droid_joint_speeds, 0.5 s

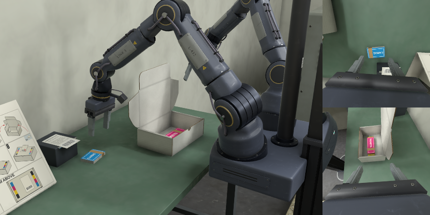R joints -1 31 -31 93 36 75 48, 462 -244 983, 0 67 -74, 100 0 0, 80. L joints -17 45 -37 87 9 44 -12, 554 276 904, 12 1 -99, -5 100 1, 71. Torso joints 523. Base. Camera -388 1267 1483, 53 -78 -34, -82 -57 1

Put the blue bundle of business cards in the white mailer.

[0.00, 0.00, 0.00, 0.00, 0.00, 0.00, 0.00, 0.27, 0.15, 0.30, 0.05, -0.20, 0.12, -0.12, 0.19, 0.35, 0.000, 0.000, 0.000, 0.000]
